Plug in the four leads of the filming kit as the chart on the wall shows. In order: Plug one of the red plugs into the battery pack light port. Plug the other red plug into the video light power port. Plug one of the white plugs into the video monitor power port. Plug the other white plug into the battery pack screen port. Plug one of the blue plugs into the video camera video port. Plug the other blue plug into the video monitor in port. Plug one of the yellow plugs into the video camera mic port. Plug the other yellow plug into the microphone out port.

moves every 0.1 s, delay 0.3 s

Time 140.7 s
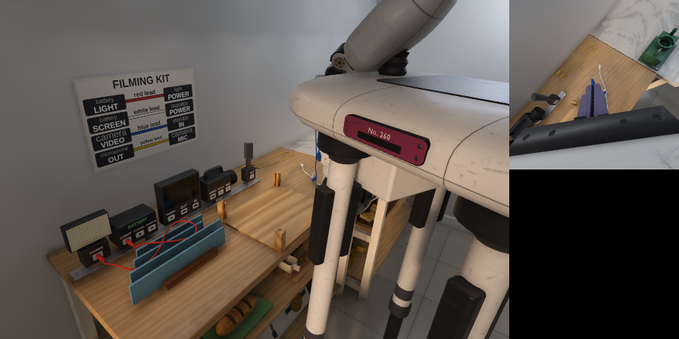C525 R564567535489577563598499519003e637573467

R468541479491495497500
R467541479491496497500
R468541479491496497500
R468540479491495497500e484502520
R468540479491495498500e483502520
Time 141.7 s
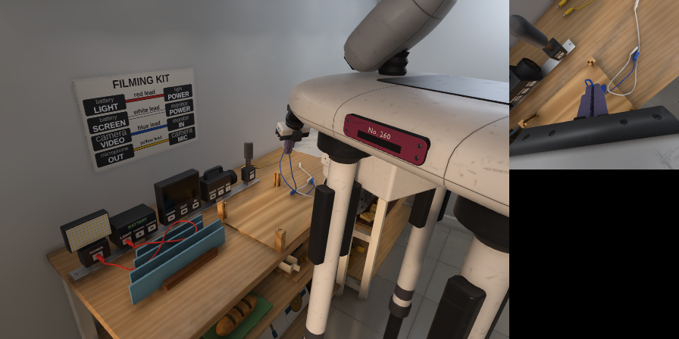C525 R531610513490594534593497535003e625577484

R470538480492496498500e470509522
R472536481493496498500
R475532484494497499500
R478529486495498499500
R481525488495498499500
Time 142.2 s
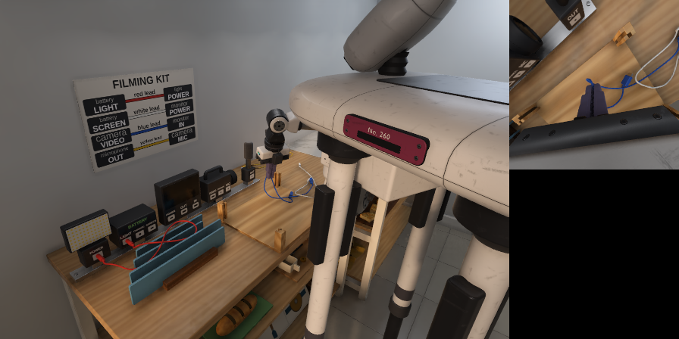C525 R515630502493598519590498543002e610582497

R484522489496498499500
R486519490496498499500
R488516492497498499500
R491513495
R494510497e493500502
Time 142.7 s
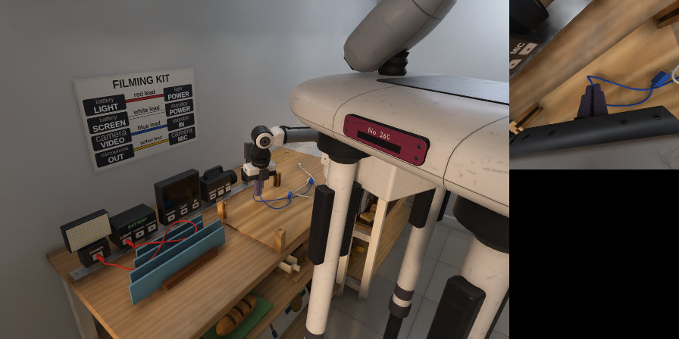C525 R505644496495599510588500547002e597588505

R497505498e498499501
hold
R500500500
hold
hold
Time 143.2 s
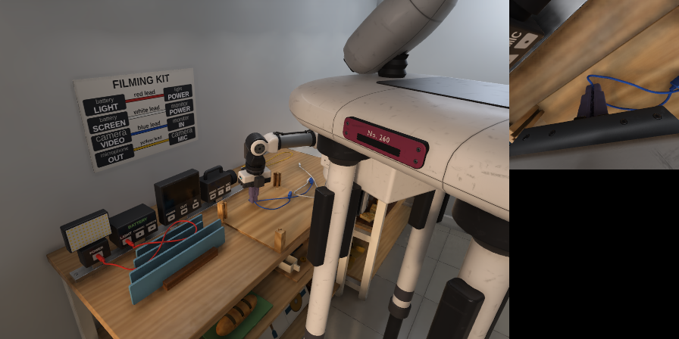C525 R501649493496600508588500548002e592591507

hold
R500500500500500500526
hold
hold
hold
hold
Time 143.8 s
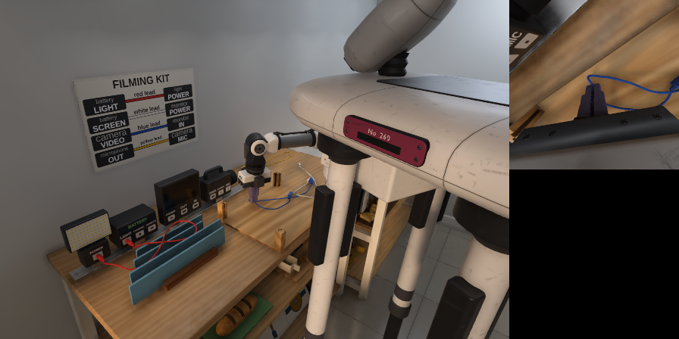C525 R501649493496600508588500548002e592591507

hold
hold
hold
R500489500500500500485
R501477500
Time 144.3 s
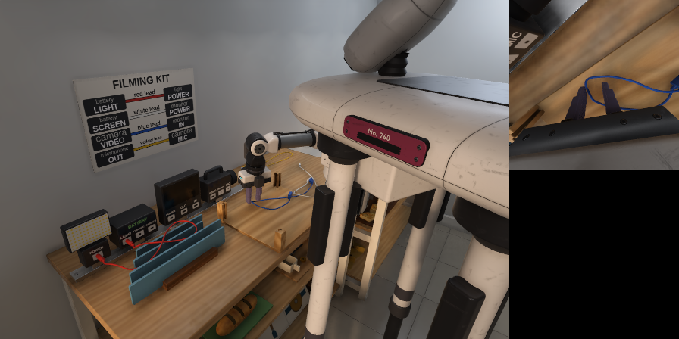C525 R501649493496600508588500548028e592591507

R502464503500502502500
R505459508500504503500
R514469522501507505500e526492489
R523484536502508507500e538502483
R529495545502509507500e544511480
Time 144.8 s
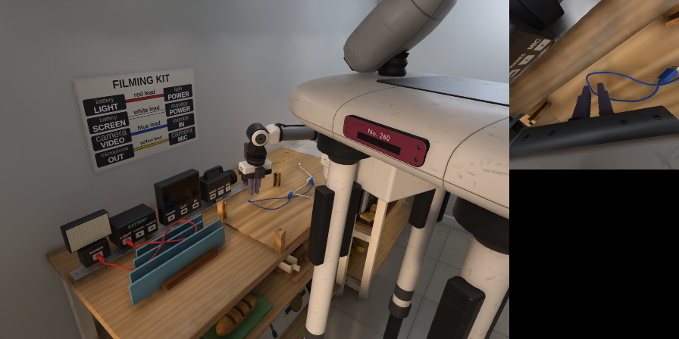C525 R502638494494600508588502547013e593588506

R531499548502509507500e539514479
R531500549502509507500e535514479
R532500548503509507500e532516479
R532499548503509507500e528515480
R532499549503509507500e523515482
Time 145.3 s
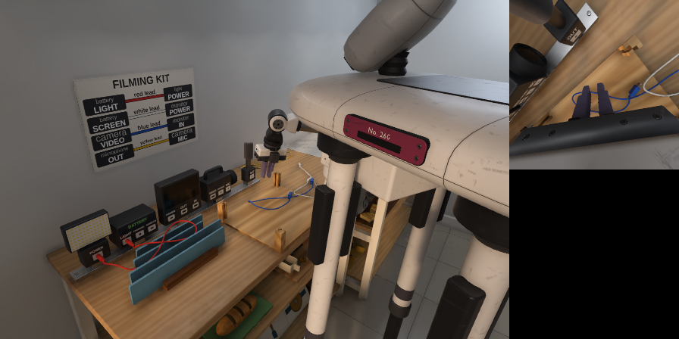C525 R515632514484598512594511533013e610589498

R532499549504509507500e518514485
R531499549504509507500e514513487
R531499548504509506500e510510490
R532499549504509506500e509510491
R532499549504509506500e505510494
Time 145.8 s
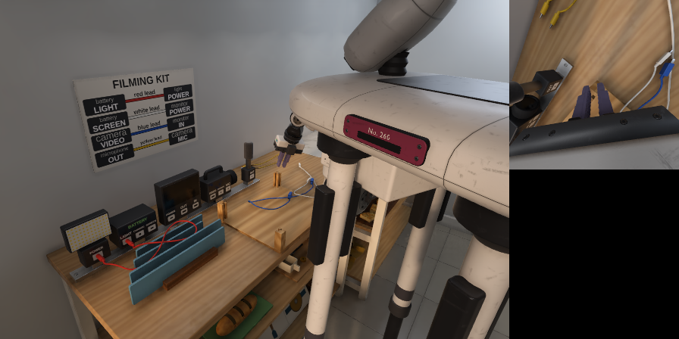C525 R531632539474594521596522519013e624597489

R532499549504509507500e504511495
R532498549505509507500e502509497
R532500548505509506500e500508500
R529504545505509506500e499509500
R525512540505509505500
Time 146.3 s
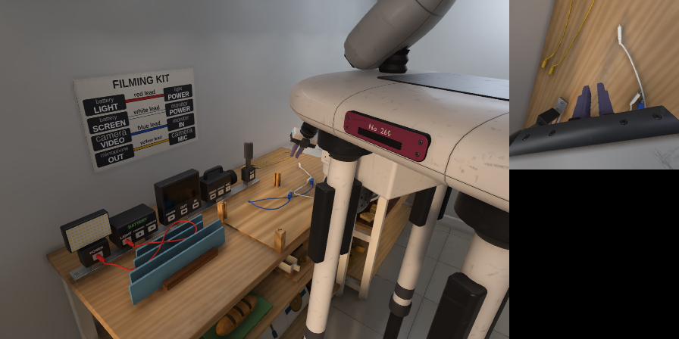C525 R548632565468589531594532505013e628602485

R515524530505508504500
R505534520504506504500
R497531513
R495521509501502501500e496509502
R496510505501501500500
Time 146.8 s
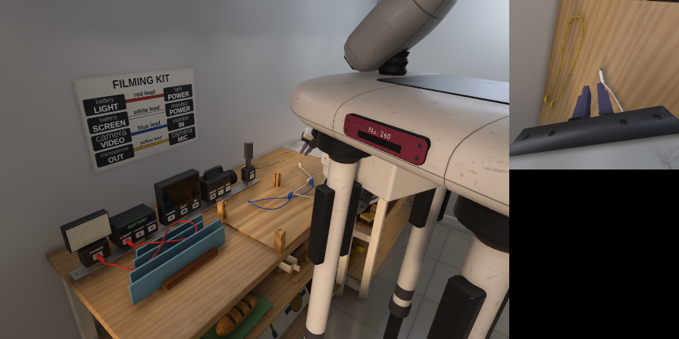C525 R560638585465583543591541495013e627609485

hold
R499500500
hold
hold
hold
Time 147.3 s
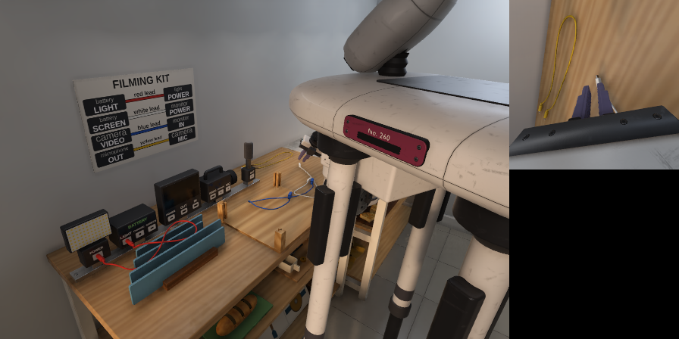C525 R559646588465582545590542493013e625614485

hold
R503507503500499500500
R505514506
R503517505500499500500
R500515502
R499511500
R497507500
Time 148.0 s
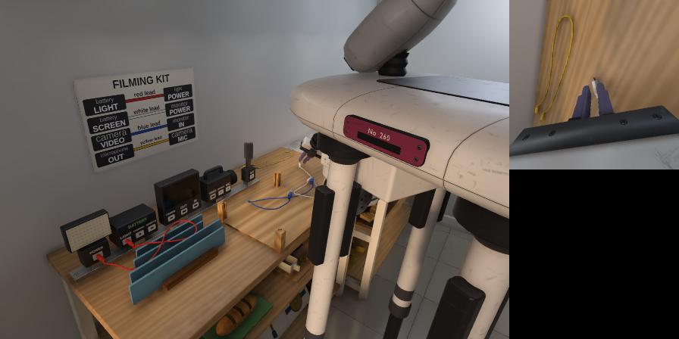C525 R560650589464582545590543494013e625616485

R494506500
R491506501499500499500
R492507501499500497500
R496507500499500494500
R499505500499500490500
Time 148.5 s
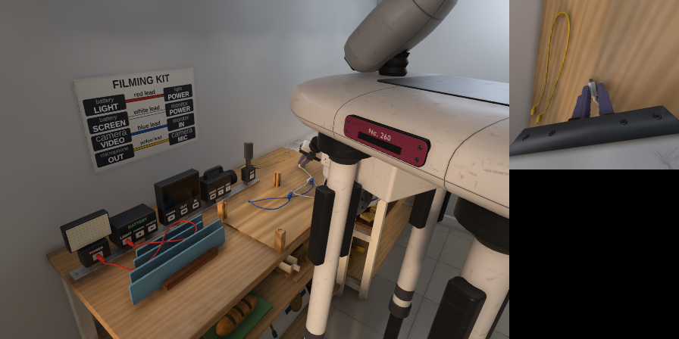C525 R559653590464582545590543495014e624618485

R498506500498500486500e492480512
R498507499498500484500
R497507499498500483500
R497507499498500483500
R497506499498500485500
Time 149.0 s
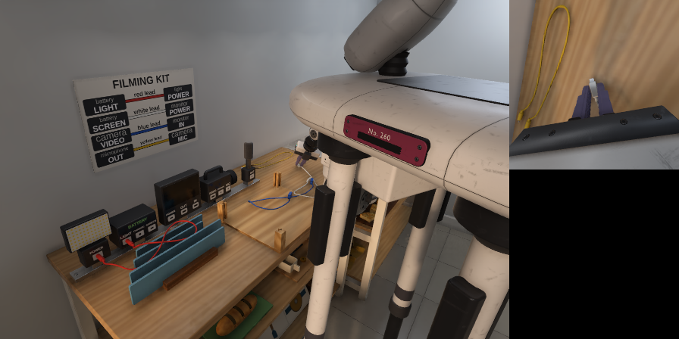C525 R557654590478587544596527494013e621613489

R497505499499500489500
R498505499499500493500
R498504499499500497497
R498504499499500499509
hold
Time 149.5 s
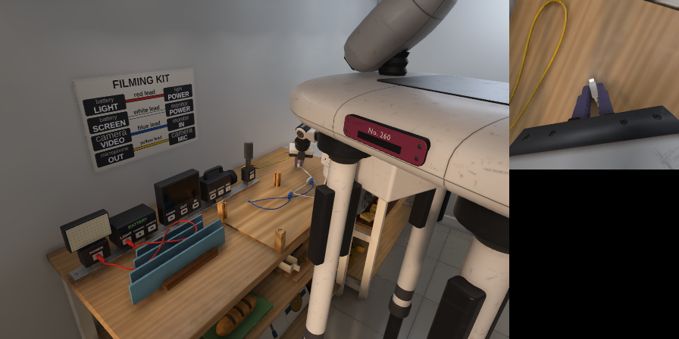C525 R557655590501590543600502494014e615605496

hold
hold
hold
hold
hold
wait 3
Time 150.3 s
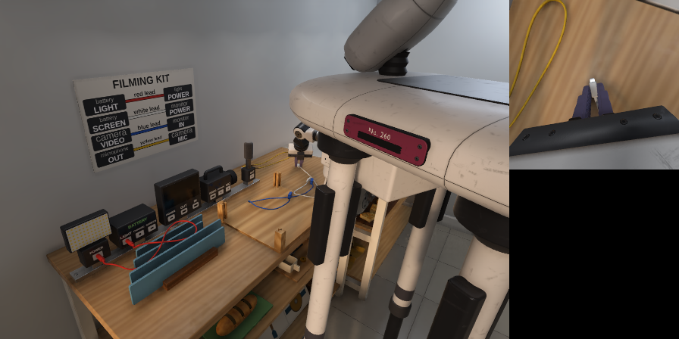C525 R557655590503590543600499493013e614604496

hold
R498504499499500501493
R498504499499500501493
R498504499499500500493
hold
R498504499499499501494
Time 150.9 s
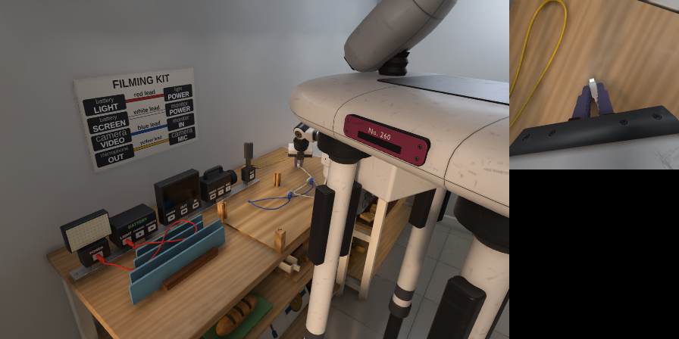C525 R556655590503590543600500493013e614604496

R498504499499499501494
R498504499499500501494
hold
hold
hold
hold
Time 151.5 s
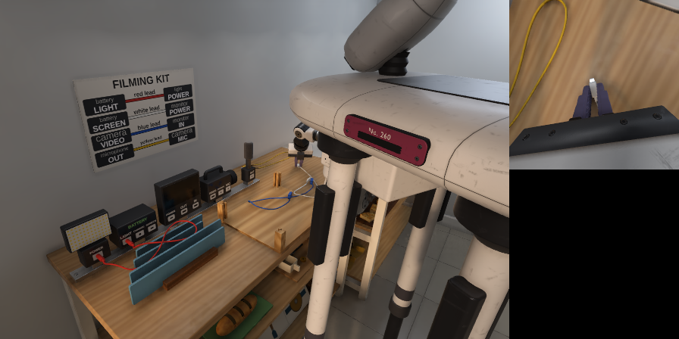C525 R556655590503590543600500494012e613604496

R498493499
R498480497e501488500
R500463493500499500500e506478497
R501454486501497500500e510476494
R501451478501495500500e514477489
R501450471502494500500e518475485
R502452467502494499500
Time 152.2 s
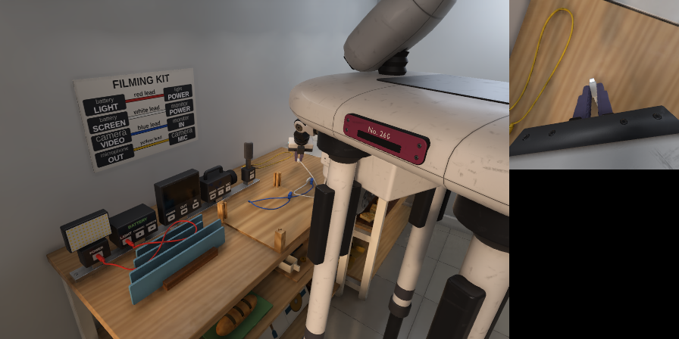C525 R556645588502590543600500495012e614600496

R500451466502493500500
R496458464501493500500
R492462463501493500500e513483485
R486468460501492500500e510484487
R480474457501491500500e508487489
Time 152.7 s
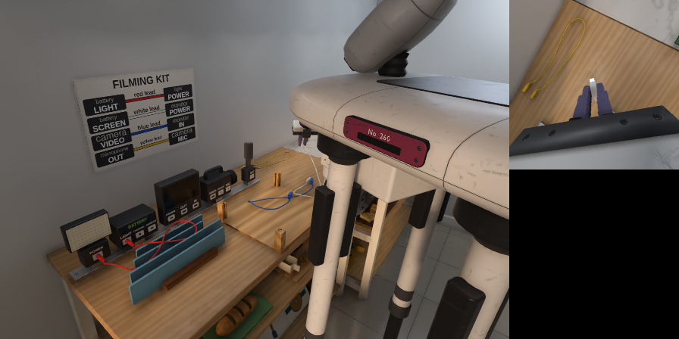C525 R556619572497589546600500506012e623588488

R474482454501490500500e505493493
R470486453501489500500e502493496
R467489451501489500500e499493499
R466491451500490500500e497492502
R464494452500490501500e492492506
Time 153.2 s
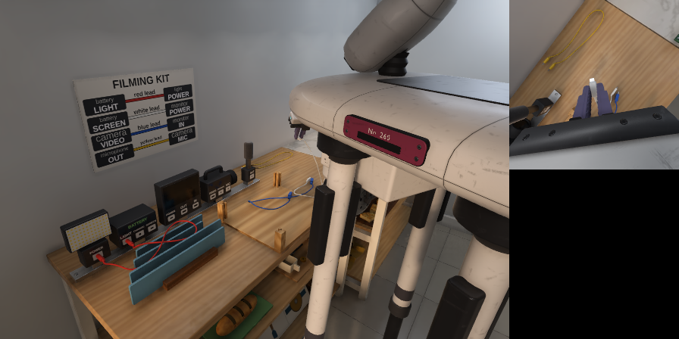C525 R547605550490587548598500521012e628581482

R463496454500490501500e488491509
R460499455500490500500e483491514
R459502456499490500500e478490517
R457505458499490500500e473489520
R456508459499490500500e469488521
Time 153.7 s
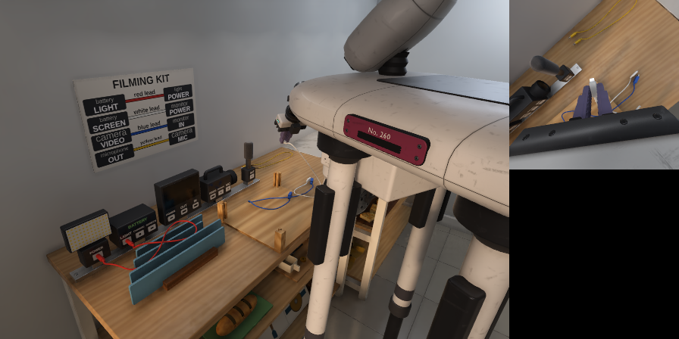C525 R529601526481587546592500538012e626577484

R455509460499490500500e464488522
R455509460499490500500e459487521
R456509460499491500500e455486520
R456510460499491500500e452486518
R456509460499491500500e448489517
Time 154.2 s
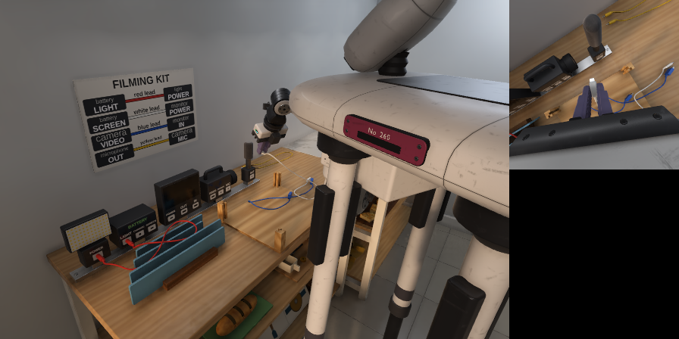C525 R506605504474587541584500554012e611571494

R456509460499490500500e441505521
R456510460499491500500e438507518
R457513460499492499500e438500511
R457515458499493499500e437494503
R456517456498493499500e430510503
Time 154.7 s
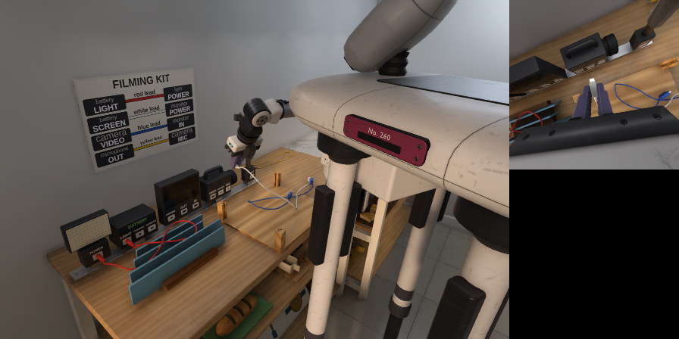C525 R483609483468588535574500567012e584566504

R457520455497494499500e429516499
R459522458498494498500
R465522470499496499500
R472522484499497500500
R480520498
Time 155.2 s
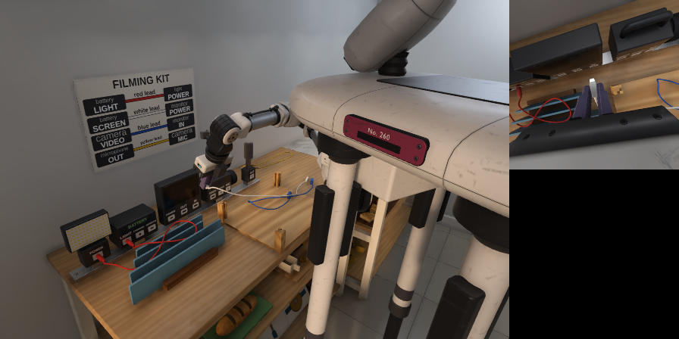C525 R461619461467590529566500575012e549569506

R487515504
R493508504
hold
hold
hold
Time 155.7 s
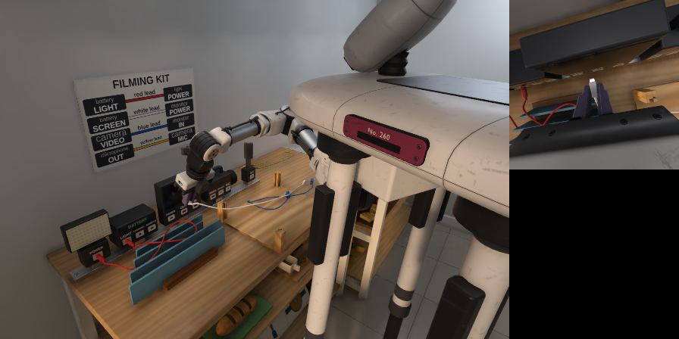C525 R449628456467590527563500577012e533574503

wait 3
R494505495500500499500
R488511491501500499500
R483516487e475501489
R482517487501500500500
R486519490501500500500
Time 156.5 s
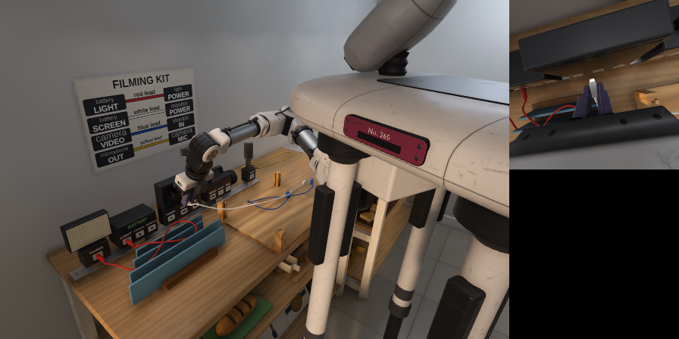C525 R448629456467591527563500577012e531574503

R492520495
R497517499
R499513500
R499507501
R498503502
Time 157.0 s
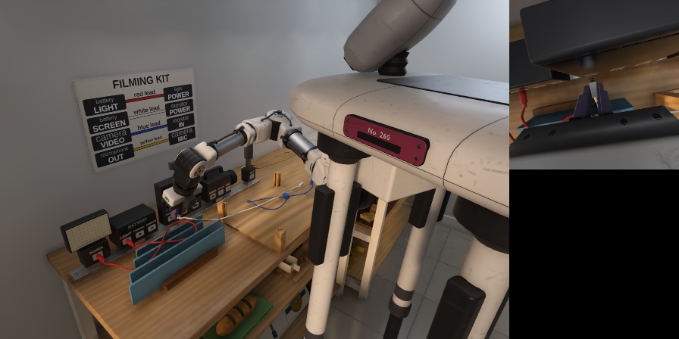C525 R441639451468590529563498577012e521577499

R496500503
R495500504
R494500505
R493499506
R492499507
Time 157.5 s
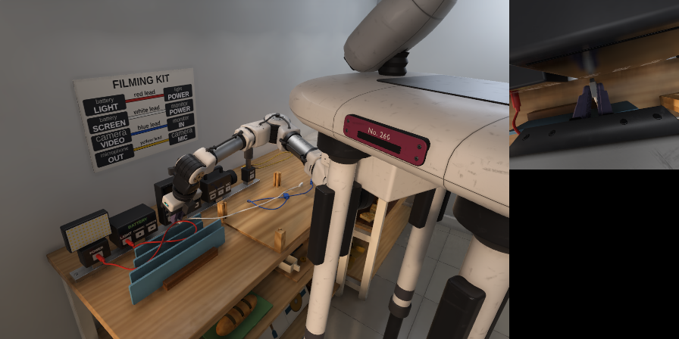C525 R440642451468590529563498577012e520580499

R491499507
R492499507
hold
hold
hold
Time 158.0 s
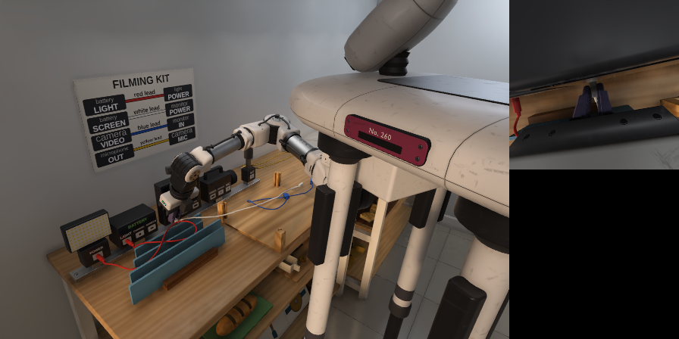C525 R438642453470591528563497578012e520580499

hold
hold
R496499504
R498499502
R500499501e500494498
R501499499e500496499
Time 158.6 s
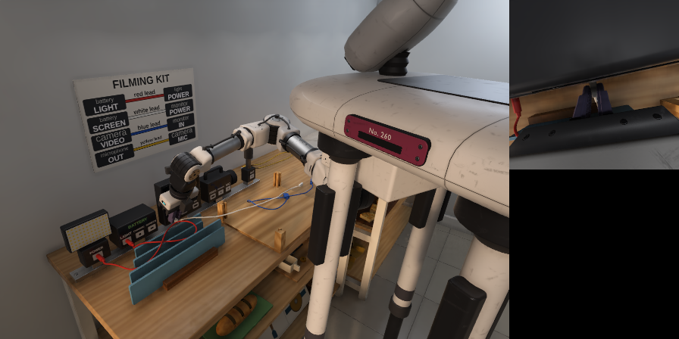C525 R438642453470591528563498578012e520580499

Re500497499
hold
hold
hold
R501499499500500500517
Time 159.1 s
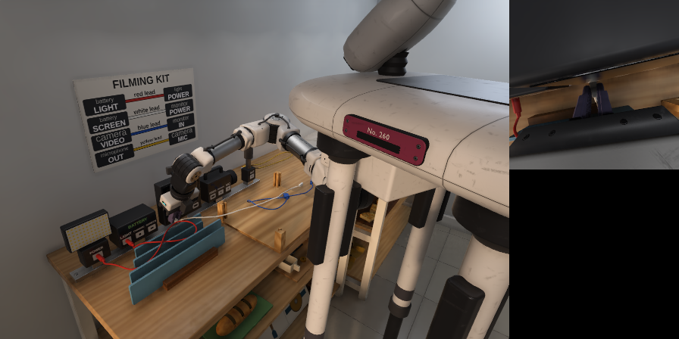C525 R438643453468590529563498577012e520579499

hold
hold
hold
hold
hold
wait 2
